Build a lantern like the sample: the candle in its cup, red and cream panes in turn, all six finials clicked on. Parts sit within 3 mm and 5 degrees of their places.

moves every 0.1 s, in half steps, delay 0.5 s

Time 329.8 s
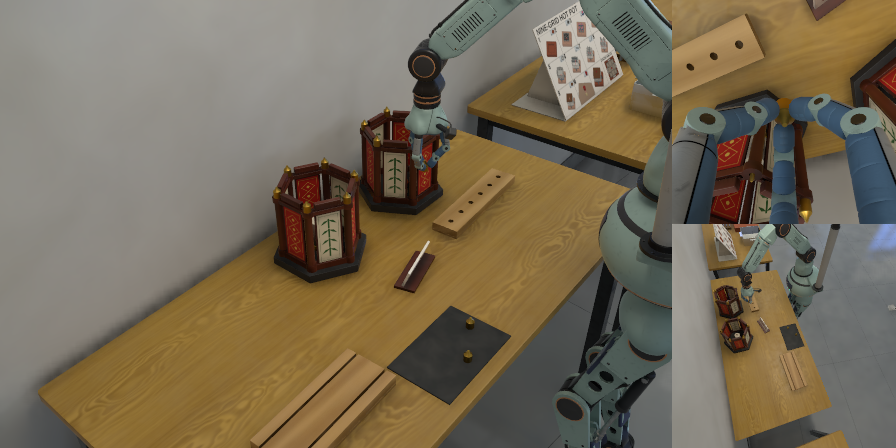C536 R542711605500600499400500502011t500487646i512507645m488507645e604594579

R497526510
R500520500
hold
hold
hold
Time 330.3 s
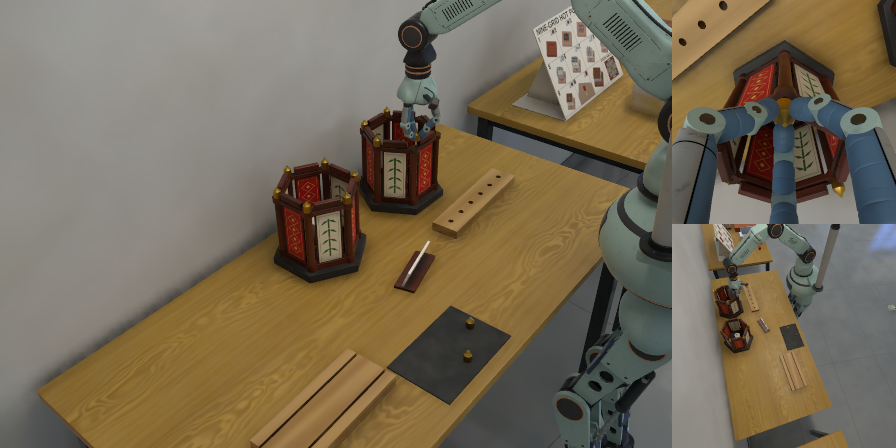C536 R539707627500600499402501520011t500487646i512507645m488507645e604599589

R496498499
R494498501
hold
R500504500
R500510500
R500514500
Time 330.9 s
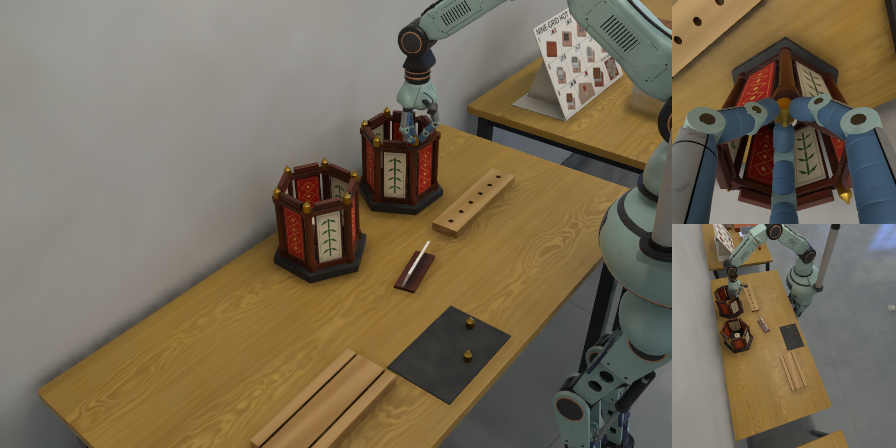C536 R539710628500600500402500520011t500487646i512507645m488507645e603601591

hold
hold
R500500500
hold
Rt500517491i479489486m521487485
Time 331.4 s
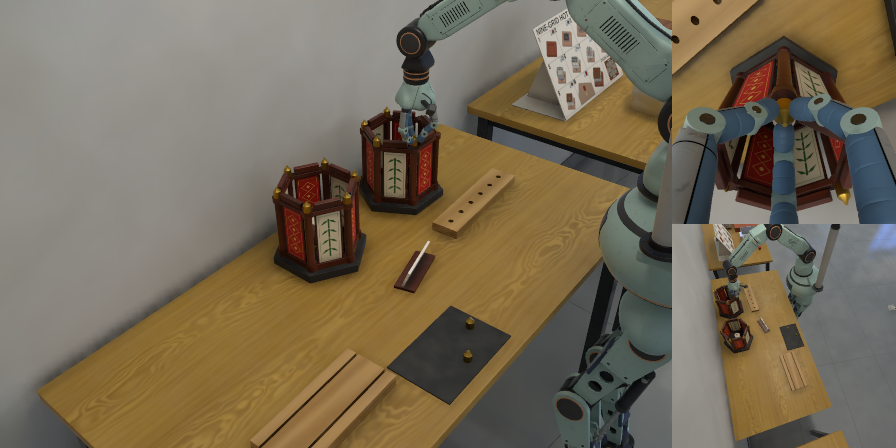C536 R538711628500600500402500520011t500487646i512507645m488507645e602602591

Rt500528480i466481469m534479468
R500502500t500537470i458477453m542475452
R500510500t500537469i459477452m542476451
R501524498t500531474i461478455m541478454
R501532498498500499500t500531473i461477454m541478453
R501540498
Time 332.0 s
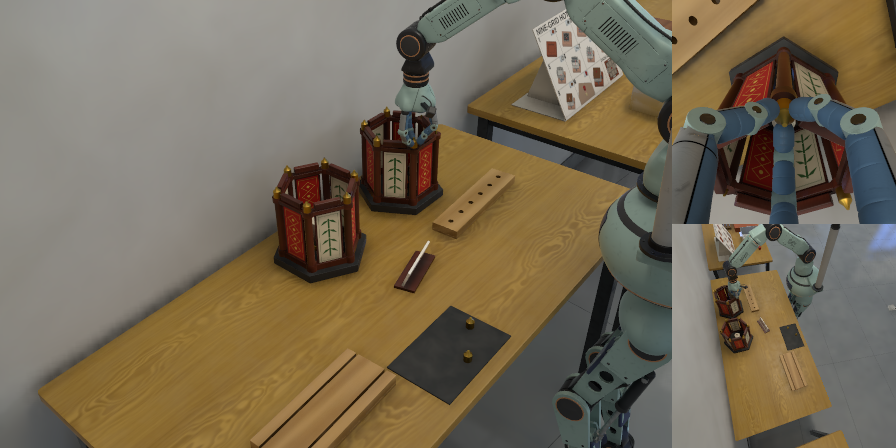C536 R538712628500600500402500520011t500487645i512507645m488507645e602602591

R502546501
R502550501
hold
hold
R500526500
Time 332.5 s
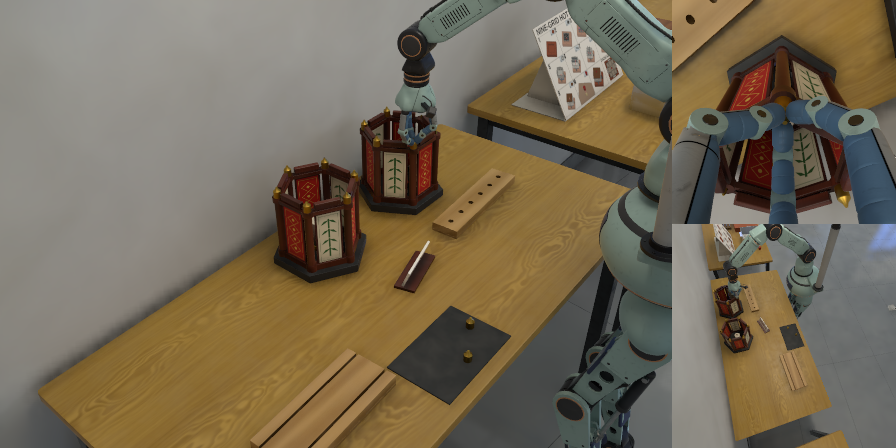C536 R538712628499600501402498520004t500492642i509506644m489505644e602602591

R500506500
R500502500
hold
hold
hold
hold
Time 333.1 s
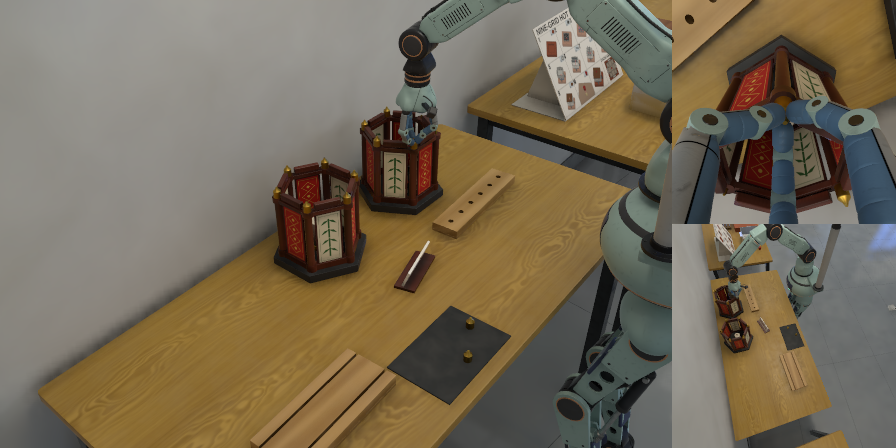C536 R538712628498600501402498520004t500492642i509506644m489505644e602602591

Ri461477453
Rt500527479i464479461m537479461
Rt500510493i480488484m520488484
Rt500490502i504502499m497502499
Rt500484504i511506502m489506502
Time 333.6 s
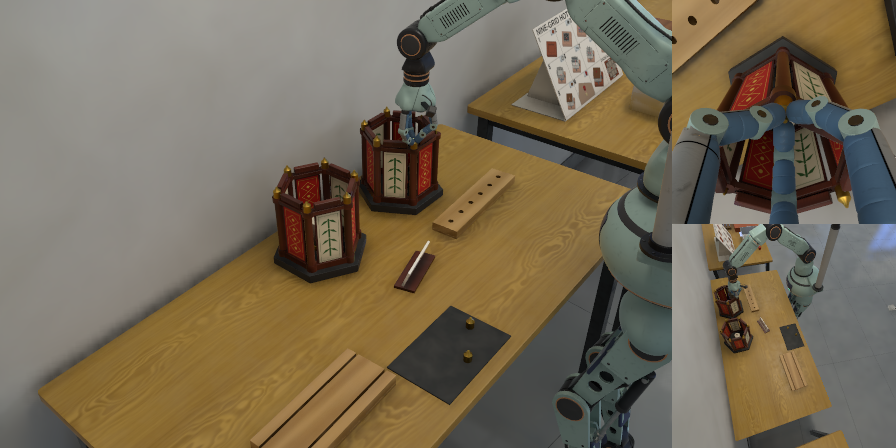C536 R538711628500600500402500520004t500492642i509506644m490506644e602602591

R500504500t500482505i514508504m487508504
Rt500489503m489507504
Rt500497501i504503501m496503501
Rt500501500i500501500m501500500
R500498500t500502500i499500500
R500494500
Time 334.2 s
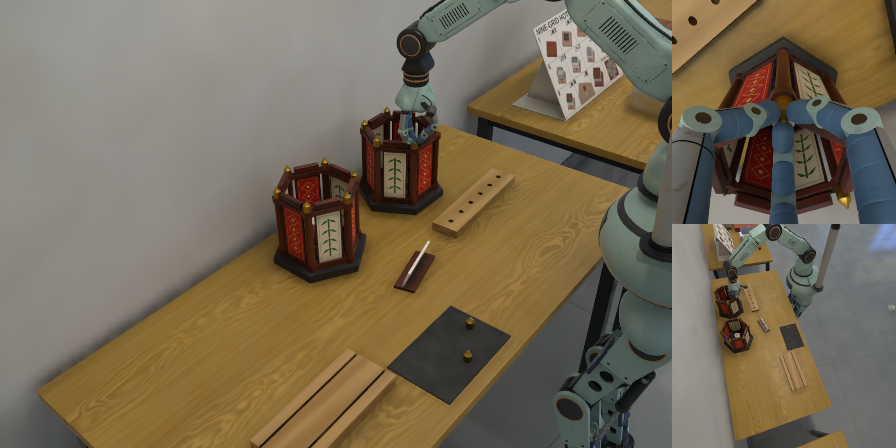C536 R538712628500600500402500520013t500484644i512507643m488507643e602602591

R500484500i499499500
R500470500
R502460494500498500500
R505460484500496500500
R509474462500488500500
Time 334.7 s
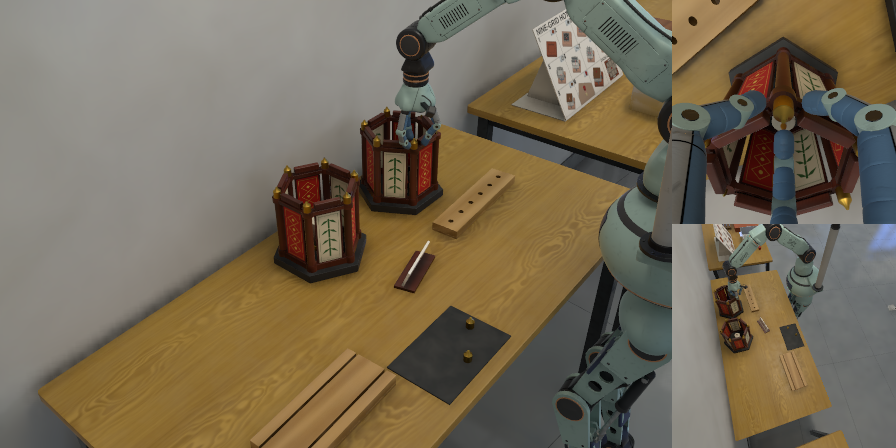C536 R538711628500600500402500520033t500475647i521513647m479512647e602602591

R513494432500476500500
R518512412500470500500
R521524401500468500500
R519532400498466499500
R520534403498466499500
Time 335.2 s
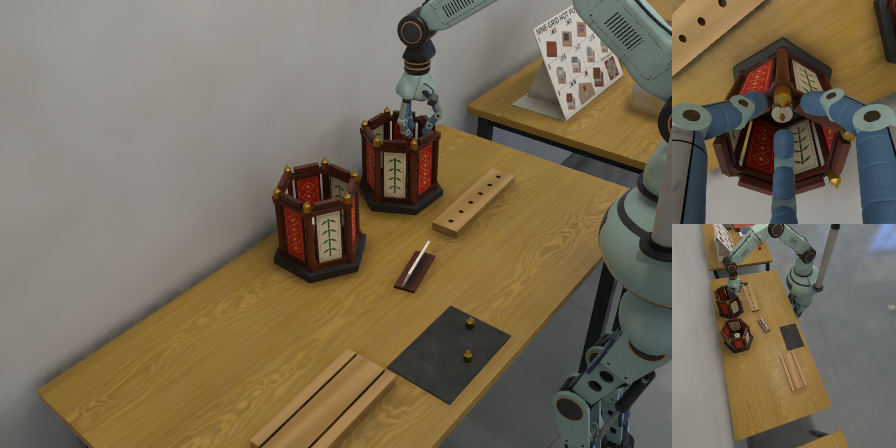C536 R539703626500600500402500518032t500476647i521512647m480512647e605598589

R520538403500468500500
R520538403500468500500
R521540401498468499500
R520540403498468499500
R519542404500468500500
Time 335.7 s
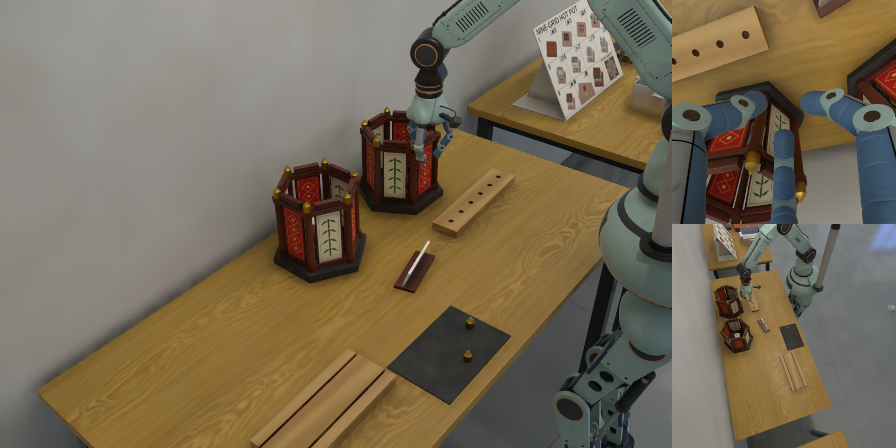C536 R543708601500600500401500489032t500476647i521512647m480512647e607591578

R519544404499468502500
R519542404497468500500
R519542407498468499500
R519546407500468500500
R518546406499468502500
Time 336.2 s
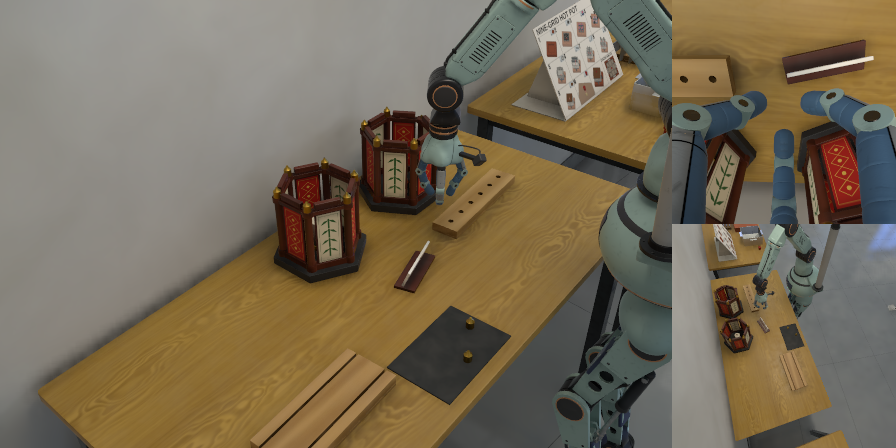C536 R548719574500600500409500459032t500476647i521512647m480512647e605589567

R519546407499468502500
R519548407498470499500
R518548409498470499500
R517550413499470502500
R514544428499476502500
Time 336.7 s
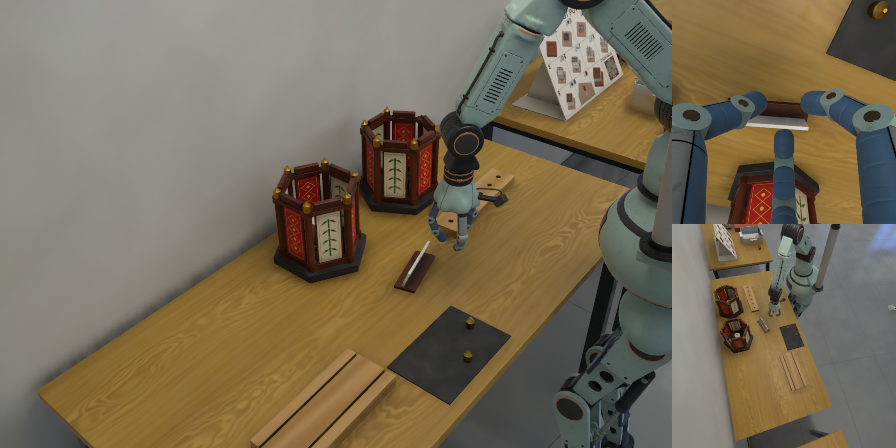C536 R553731548500600500425500434032t500476647i521512647m480512647e599593555

R510536450498484499500
R506524472498490499500
R503510490
hold
hold
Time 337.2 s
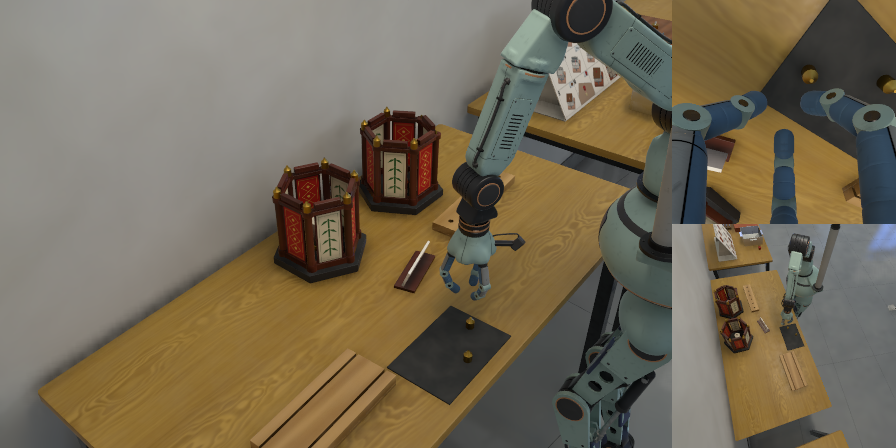C536 R558744524500600500447500415032t500476647i521512647m480512647e593601539

R500502500
R500514500
R498526499
R498536499
R500540500
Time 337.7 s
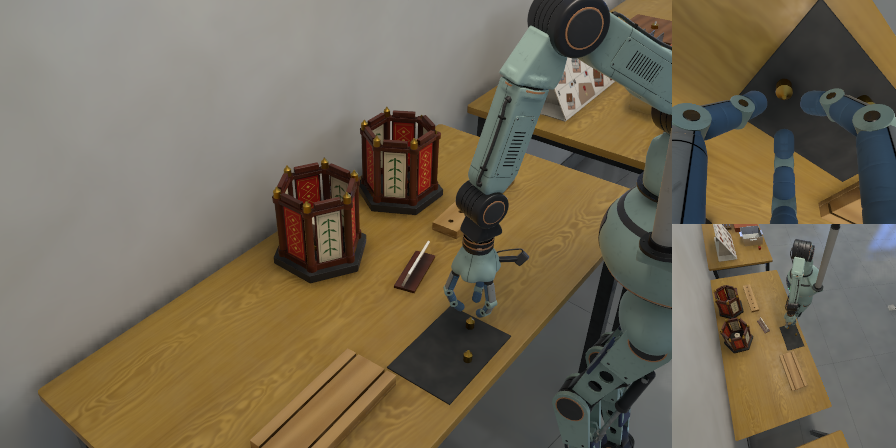C536 R559748518500600500453500412032t500476647i521512647m480512647e591606533

R500534500
R500526500
hold
R500504500
hold
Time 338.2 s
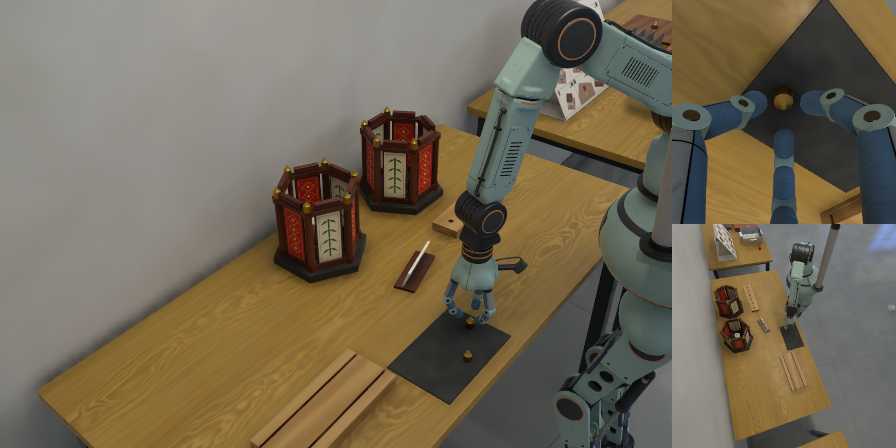C536 R559754518500600500453500412032t500476647i521512647m480512647e589610532

hold
Rt500507500i494497500m506497500
Rt500503499i497498499m503498499
Rt500507497i491495496m509495496
Rt500505500i495497500m505497500
Rt500503501i498499501m502499501
Rt500502501i499499501m497502501
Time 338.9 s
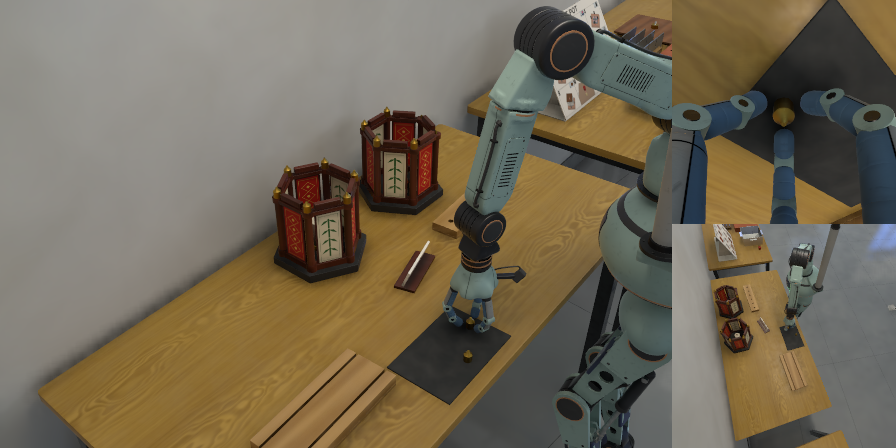C536 R559759518500600500452500412032t500476647i521512647m480512647e586614532

Rt500502499i496498498m504498498
Rt500508496i489494494m511493494
Rt500509495i488493493m513492493
R500494500m511494494
R500486500i490494494
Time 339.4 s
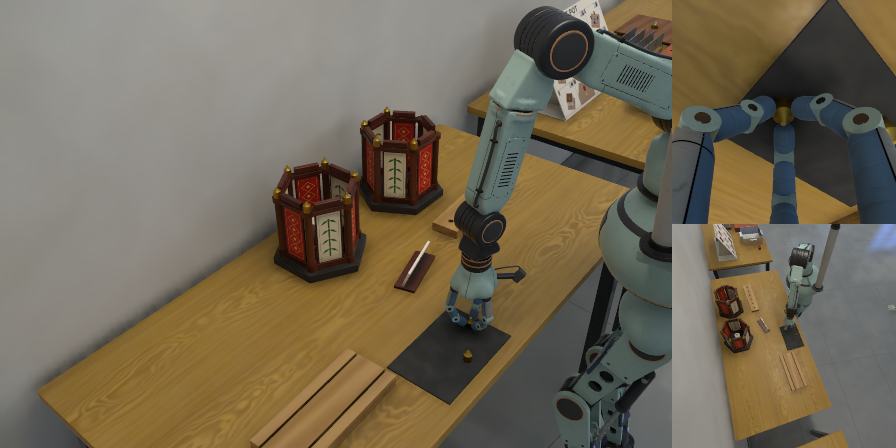C536 R559759518500600500452500412016t500484646i514508646m486508646e586614532

R500472500
R500456507
R500446530500502500500
R498442556500504500500
R496444579500504500500
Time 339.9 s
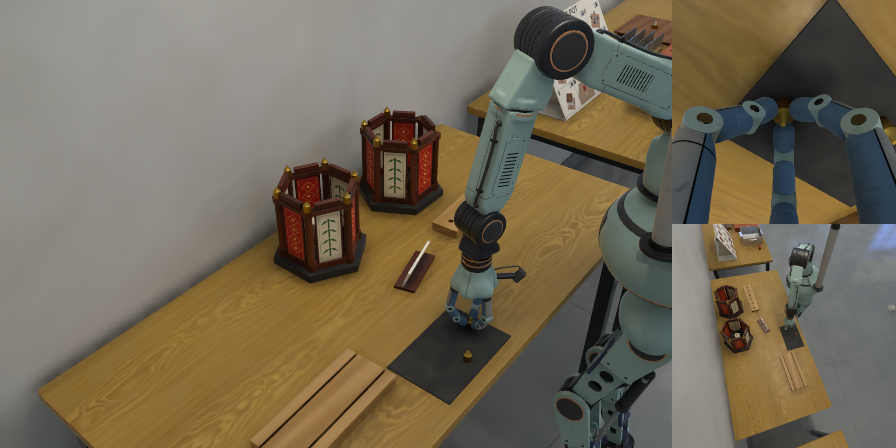C536 R559759518500600500452500412012t500485645i512507645m488507645e586614532

R496448592500504500500
R496452596501506498500i491493495
R496454599501506498500t500509495i489492493m512493493
R495458601502506501500t500511494i487491492m514492492
R495460601502504501500t500513494i485491491m515491491
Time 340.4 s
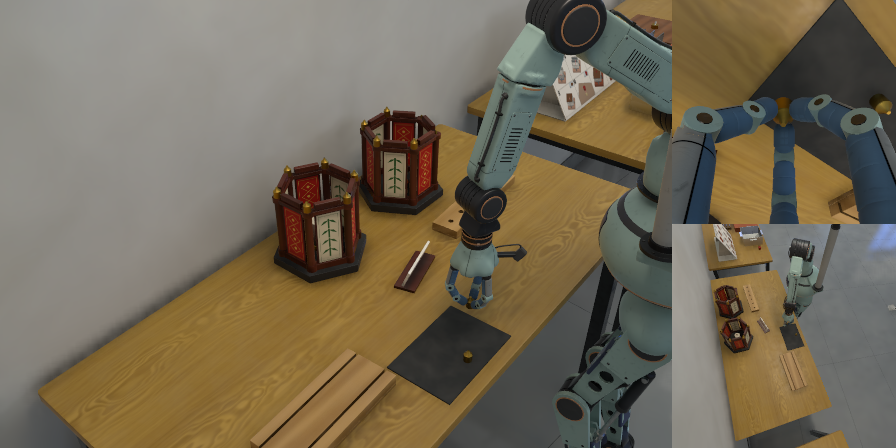C536 R559747524500600499451499413012t500486645i512507645m488507645e591604538

R495462601501504498500
R495462604501506498500
R494462605503506500500t500512493
R495464604503506500500
R494466602502506501500
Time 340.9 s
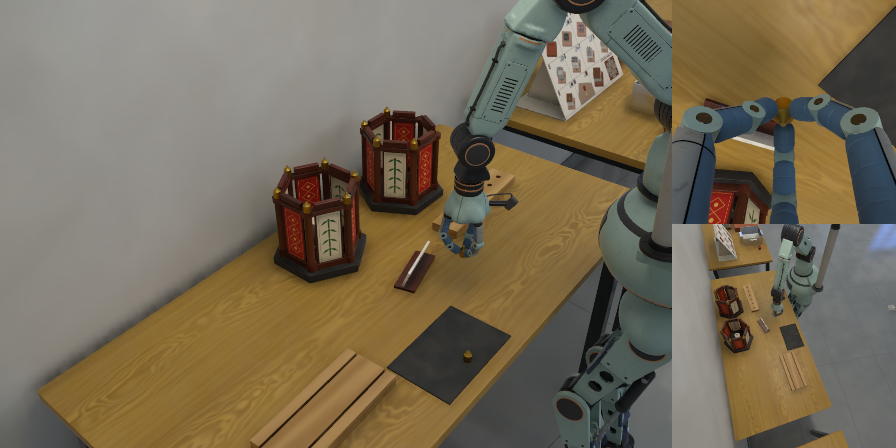C536 R558734551499600499447499415012t500486645i512507645m488507645e599594555

R495468604500506500500
R494466605t500511494i488491492m513492492
R494466605503504500500t500509496i490492494m511493494
R495468604503506500500i491493494m510494494
R495470604500506500500t500510495i488492493m512493493
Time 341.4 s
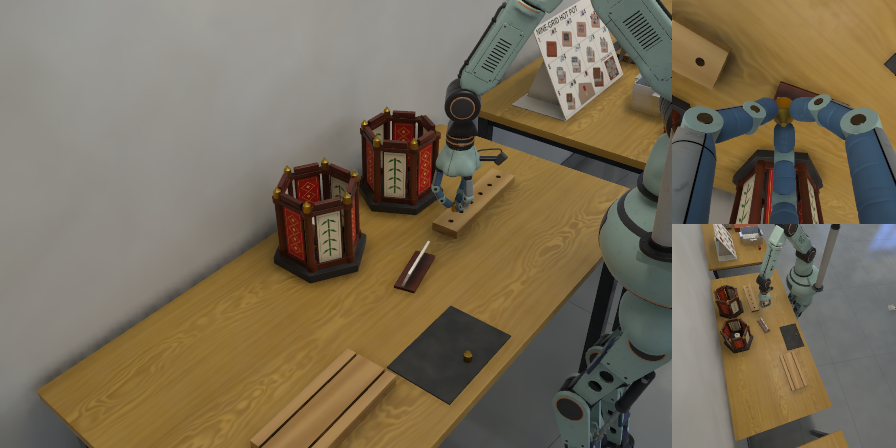C536 R557723579500600500443499418011t500486645i512507645m488507645e606589570

R494472605500506500500t500509495i490494494m510494494
R494474605502506501500i491494495m509494495
R494474605503506500500
R495476604503506500500
R494486588t500510495i490493494m511493494
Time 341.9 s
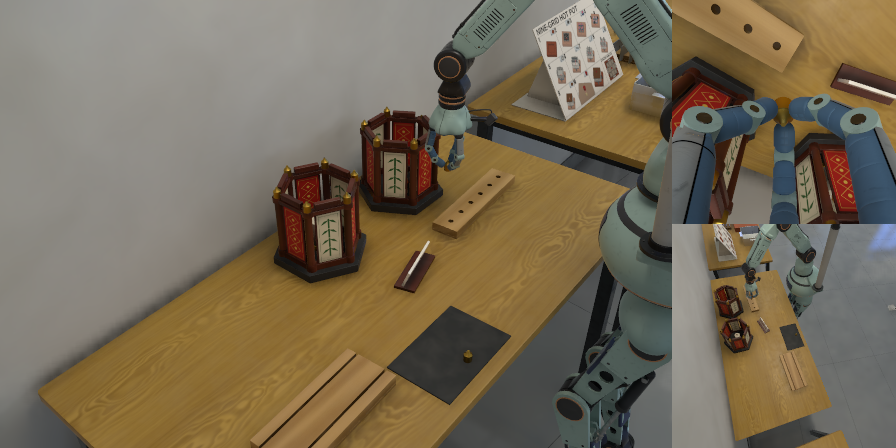C536 R556714608500600500439499421012t500485645i512506645m488507645e611589581

R496498566500504500500t500512494i488492492m513492492
R498514536t500510495i490493494m511493494
R499526512t500509496i492494495m509494495
R500520500
hold
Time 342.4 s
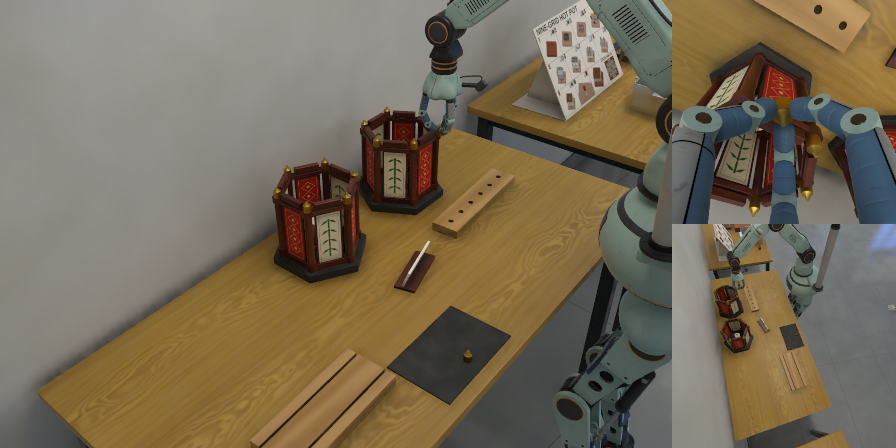C536 R555707636500600500435500424012t500485645i512507645m488507645e612594593

hold
R495496496
R494496495
R495496496
hold
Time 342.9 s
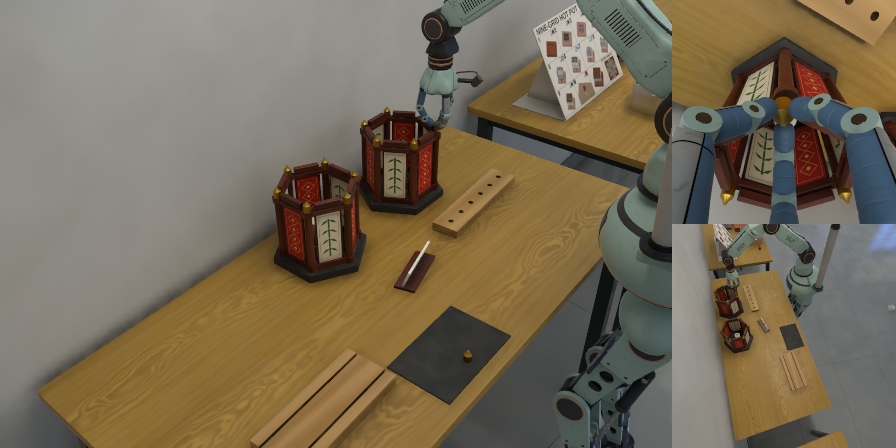C536 R554710646500600499433500426012t500485645i512506645m488507645e610600599

hold
hold
R503500500501500508500
R503502500504500515500
R504502501
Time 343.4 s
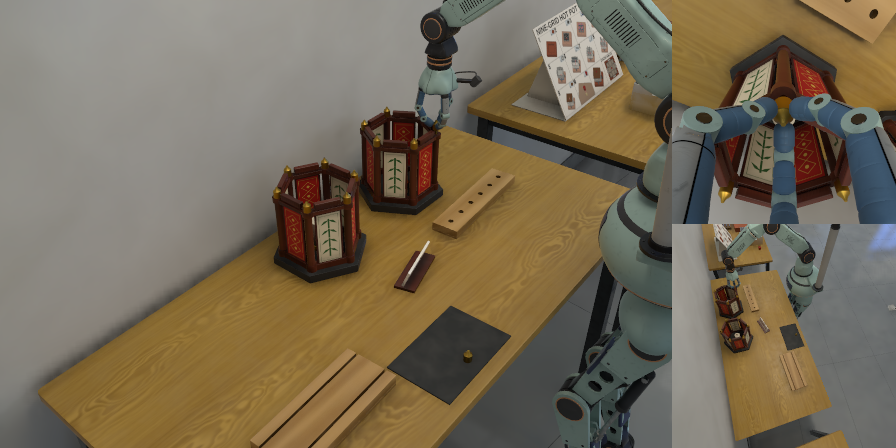C536 R553709645500600500433500426012t500485645i512506645m488507645e610599599

R503504500500500503500
R500510500
R500514500
R500510500
hold
